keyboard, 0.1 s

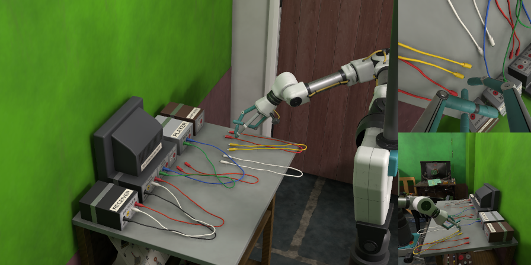R 143 1398 2043, -62 79 0, -79 -62 1, 41, tips 0 53 154, 12 6 199, -12 7 199. Base. Camera 1454, -1 56 83, 100 1 0

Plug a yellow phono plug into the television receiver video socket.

-
